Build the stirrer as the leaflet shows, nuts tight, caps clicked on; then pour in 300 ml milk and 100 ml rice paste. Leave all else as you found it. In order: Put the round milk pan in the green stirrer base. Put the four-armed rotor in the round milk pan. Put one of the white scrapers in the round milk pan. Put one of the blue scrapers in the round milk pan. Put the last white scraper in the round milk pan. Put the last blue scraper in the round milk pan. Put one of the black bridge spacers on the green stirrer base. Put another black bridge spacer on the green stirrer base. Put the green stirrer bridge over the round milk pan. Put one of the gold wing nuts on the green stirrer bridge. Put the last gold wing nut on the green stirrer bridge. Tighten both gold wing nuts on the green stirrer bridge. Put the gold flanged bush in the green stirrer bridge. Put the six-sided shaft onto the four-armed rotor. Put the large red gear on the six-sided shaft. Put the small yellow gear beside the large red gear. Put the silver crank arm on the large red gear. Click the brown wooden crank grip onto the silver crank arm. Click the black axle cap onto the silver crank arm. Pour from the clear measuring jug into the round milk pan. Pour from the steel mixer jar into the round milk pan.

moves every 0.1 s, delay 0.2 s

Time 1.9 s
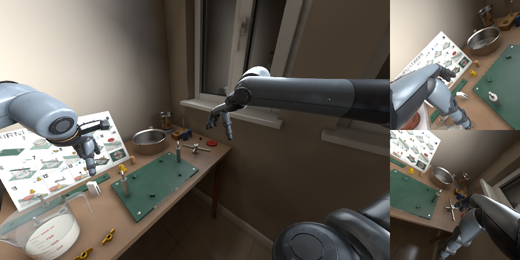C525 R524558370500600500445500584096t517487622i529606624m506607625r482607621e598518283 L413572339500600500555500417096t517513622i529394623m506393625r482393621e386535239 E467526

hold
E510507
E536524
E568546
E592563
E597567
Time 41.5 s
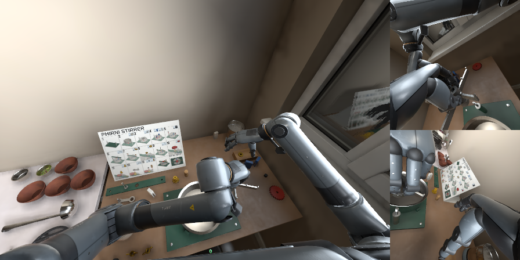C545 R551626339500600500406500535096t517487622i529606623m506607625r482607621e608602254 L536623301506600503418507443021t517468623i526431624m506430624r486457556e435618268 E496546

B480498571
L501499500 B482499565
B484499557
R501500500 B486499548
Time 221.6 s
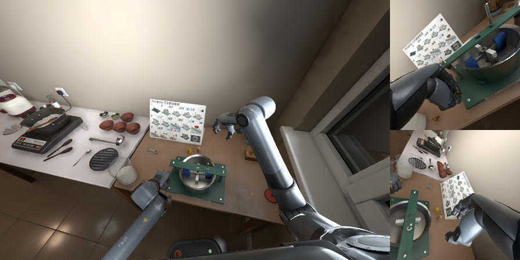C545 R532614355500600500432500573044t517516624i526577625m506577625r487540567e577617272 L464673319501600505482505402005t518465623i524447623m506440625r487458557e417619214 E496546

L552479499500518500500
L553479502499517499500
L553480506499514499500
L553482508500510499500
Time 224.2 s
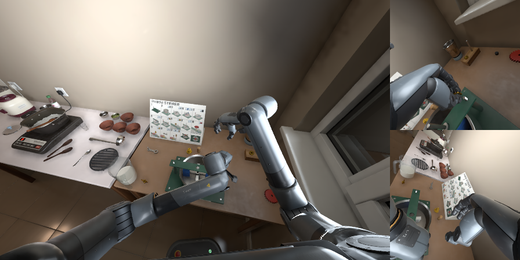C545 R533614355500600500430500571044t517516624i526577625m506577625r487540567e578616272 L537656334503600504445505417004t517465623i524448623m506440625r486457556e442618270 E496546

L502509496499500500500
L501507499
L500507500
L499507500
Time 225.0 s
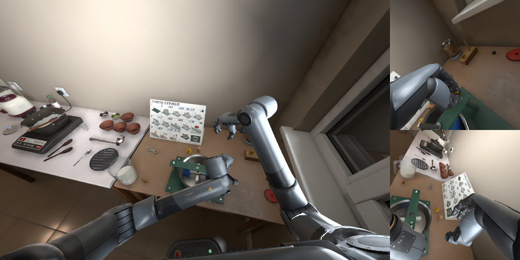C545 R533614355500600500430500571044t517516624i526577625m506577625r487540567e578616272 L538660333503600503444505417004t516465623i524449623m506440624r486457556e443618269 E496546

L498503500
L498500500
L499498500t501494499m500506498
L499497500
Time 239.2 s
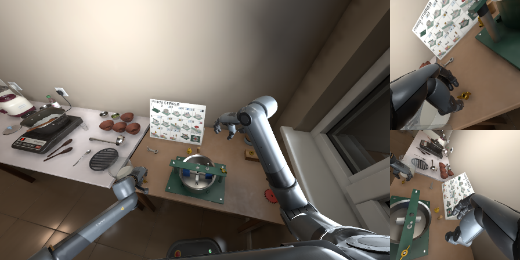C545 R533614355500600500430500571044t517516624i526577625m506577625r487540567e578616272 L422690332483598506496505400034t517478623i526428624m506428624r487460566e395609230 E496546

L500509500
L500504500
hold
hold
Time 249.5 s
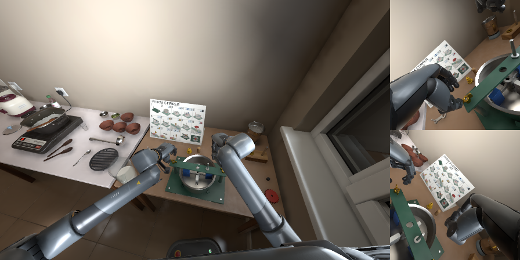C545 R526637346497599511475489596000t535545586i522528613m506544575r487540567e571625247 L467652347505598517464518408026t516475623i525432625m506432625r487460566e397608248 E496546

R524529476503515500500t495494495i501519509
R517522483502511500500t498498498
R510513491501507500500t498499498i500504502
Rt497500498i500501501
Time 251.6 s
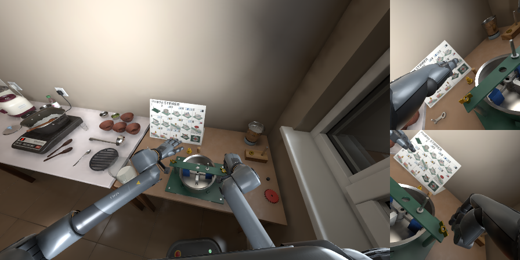C545 R539653333500599517502483599000t523544581i524547624m506544575r487540567e568622218 L467652347506598517465518408027t562400576i533360599m506352607r478356598e397608248 E496546

Lt482534510i492577522m500595485r508590503
Lt471543502i493571506m500578459r507589464
Lt472536496i496543497m500538457r504553452
Lt480524494
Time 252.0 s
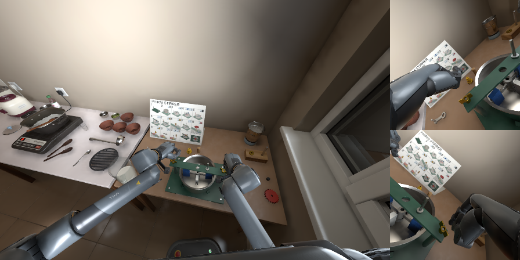C545 R539653333500599517502483599000t523544581i523547624m506544575r487540567e568622218 L467652347506598517465518408000t544431587i525434628m506447600r486445604e397608248 E496546

Lt490510496i500503499m500502493r500502490
Lt492504496m500500495r500501494
Lt492503496i500495502r500500495
Li500495502
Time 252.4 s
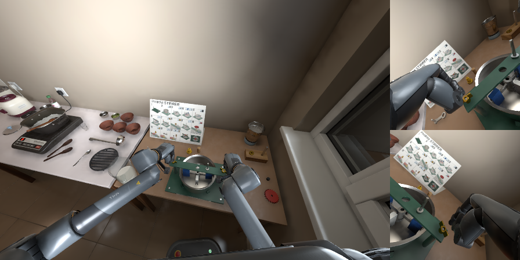C545 R539653333500599517502483599000t523544581i523547624m506544575r487540567e568622218 L467652347506598517465518408000t535452586i523462620m506456577r487460571e397608248 E496546

Lt492504496
hold
Li501490504
Lt493504495
Lt493505496i501489505
Lt493505495i501488506
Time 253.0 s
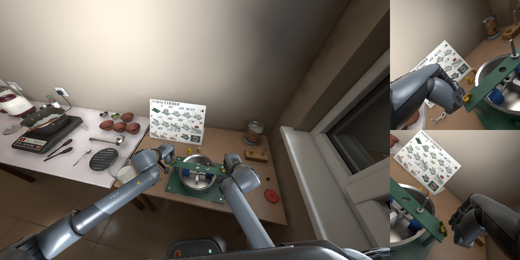C545 R539653333500599517502483599000t523544581i523547624m506544575r487540567e568622218 L467652347506598517465518408000t535453586i522467617m506456575r487460567e397608248 E496546

Lt496502498i500494503
Lt498500498i500498501
Lt498499499
Lt497499499i500501500
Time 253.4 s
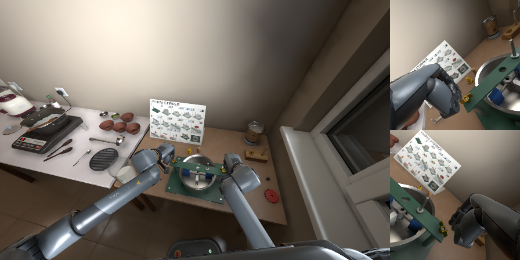C545 R539653333500599517502483599000t523544581i523547624m506544575r487540567e568622218 L467652347506598517465518408000t528458581i523454623m506456575r487460567e397608248 E496546

hold
Lt498499499
Li500499500
Lt500498500i500497501
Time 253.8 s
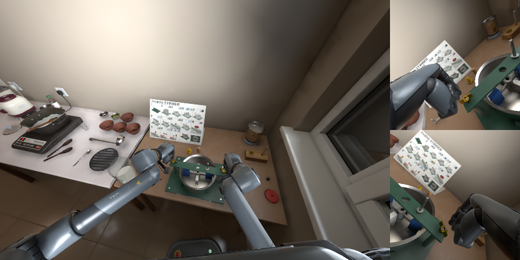C545 R539653333500599517502483599000t523544581i523547624m506544575r487540567e568622218 L467652347506598517465518408000t524457581i523454623m506456575r487460567e397608248 E496546

Lt509490505i502478505m500500509r500500502
Lt522475508i505445501m500483537r500497522
Lt530463504i508421483m500435548r498465550
Lt526457494i507430471m500402523r493413539
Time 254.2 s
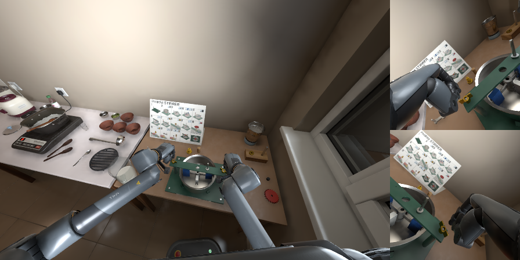C545 R539653333500599517502483599000t523544581i523547624m506544575r487540567e568622218 L467652347506598517465518408000t529452584i525441627m506457581r487460569e397608248 E496546

Lt513463485m500409488r492404509
Lt501476487i502484486
Lt497490493m500489492
Lt499502503i498521513m500515511r499494495
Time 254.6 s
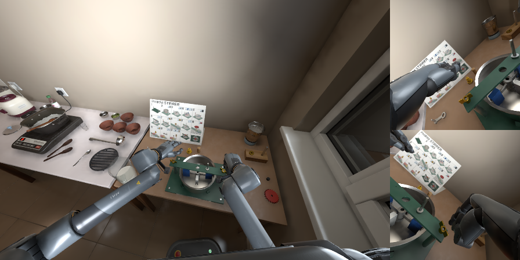C545 R539653333500599517502483599000t523544581i523547624m506544575r487540567e568622218 L467652347506598517465518408028t563404579i533363602m506356611r480372611e397608248 E496546

Lt500515513i493572514m500567521r503532516
Lt493525521i492594479m500601487r508584507
Lt479532522i495569452m500587452r508598466
Lt480522514i499528455m500543442r505565441
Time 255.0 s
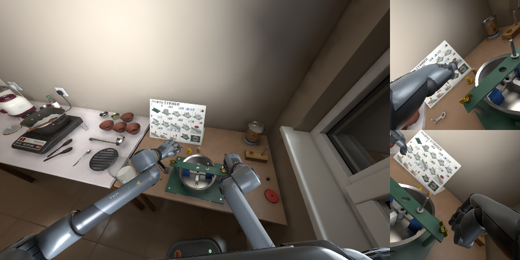C545 R539653333500599517502483599000t523544581i523547624m506544575r487540567e568622218 L467652347506598517465518408000t559411587i526431613m506417624r482398620e397608248 E496546

Lt485513506
Lt494504501
Lt498503500i500500498m500500496r500499494
Lt499500500i500500498
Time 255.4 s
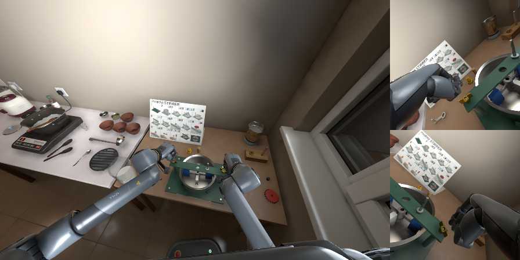C545 R539653333500599517502483599000t523544581i523547624m506544575r487540567e568622218 L467652347506598517465518408000t540434601i525458569m506460567r487463562e397608248 E496546

Lt506493497i499502513m500501508r500500501
Lt518483492i501476544m500488543r501500525
Lt521473483i506426545m500439560r498468557
Lt512469476i509404517m500392529r493412548
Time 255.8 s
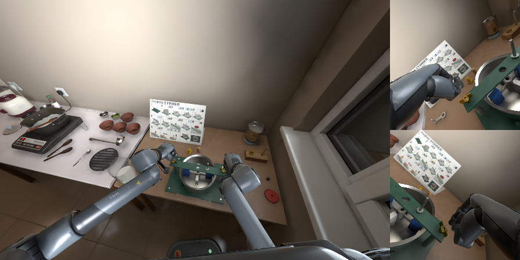C545 R539653333500599517502483599000t523544581i523547624m506544575r487540567e568622218 L467652347506598517465518408000t548429600i524459586m506462579r487464565e397608248 E496546

Lt500476480i507427489m500403497r491395510
Lt498489489m500444476r493424481
Lt496496497i501492493m500489492r498479489
Lt500504504i499510509m500513509r500501501
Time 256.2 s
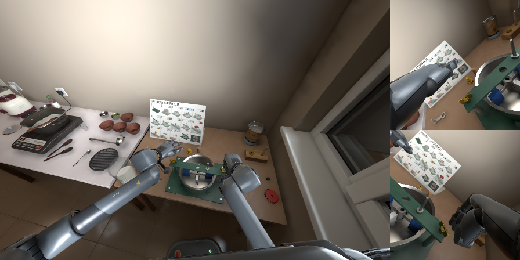C545 R539653333500599517502483599000t523544581i523547624m506544575r487540567e568622218 L467652347506598517465518408021t561400576i532366605m506358612r480372611e397608248 E496546

Lt497516510i495542524m500557519r503533517
Lt489530512i492574524m500592493r507577505
Lt476541507i493572511m500583459r507588472
Lt468543497i495548499m500546454r504561449
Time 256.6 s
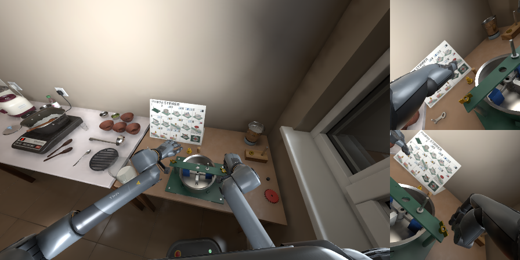C545 R539653333500599517502483599000t523544581i523547624m506544575r487540567e568622218 L467652347506598517465518408000t556412584i528402626m506410624r482398619e397608248 E496546

Li498520497r501522458
Lt486516496i499506498
Lt490505495i500499500m500501495r500501495
Lt491503497i500495501
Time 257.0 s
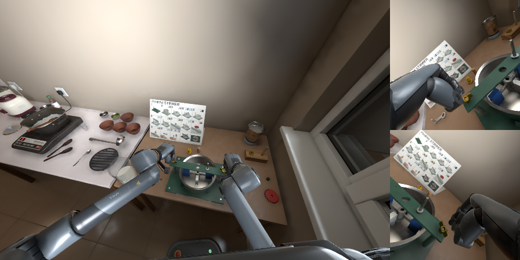C545 R539653333500599517502483599000t523544581i523547624m506544575r487540567e568622218 L467652347506598517465518408000t535451586i523456622m506456579r487459570e397608248 E496546

Lt492503497i501492503
Li501490504r500500499
Lt492503497
Lt492503496
Lt492503497i501490504
Lt493503497
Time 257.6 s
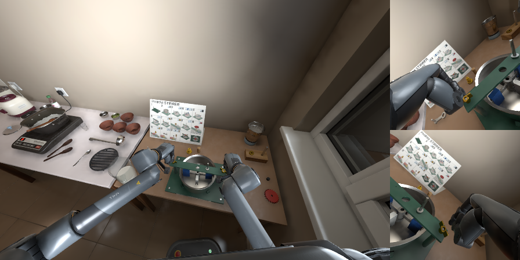C545 R539653333500599517502483599000t523544581i523547624m506544575r487540567e568622218 L467652347506598517465518408000t535455585i523461620m506457575r487460567e397608248 E496546

Lt494501497
Lt499500497
hold
R499502499 L499502499
R493509492 L496510492
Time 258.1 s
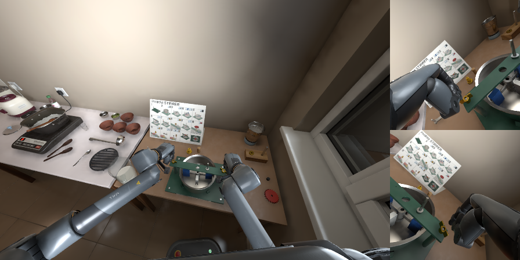C545 R539653333500599517502483599000t523544581i523547624m506544575r487540567e568622218 L467652347506598517465518408000t528459582i523453624m506457575r487460567e397608248 E496546

R487517486e499496488 L493519485t499499499
R489521489e502497491 L495523487i500499500
R494520495e502499497 L497520495
R495514504e504502507 L495513503t499499499
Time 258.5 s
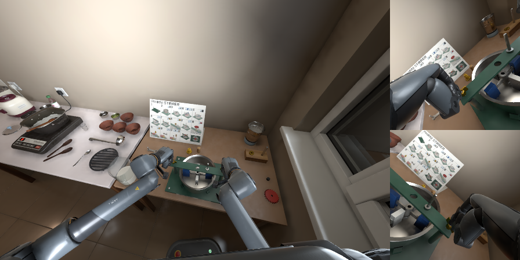C545 R535659329500599517502483598000t523544581i523547624m506544575r487540567e568621214 L465659342506598517465518408000t527458581i523453624m506457575r487460567e397609243 E496546

R495507512e503504514 L491506509
R498502516e501505516 L492502514t500498499
R501500515 L495500515t500498499
R506499512 L501499514
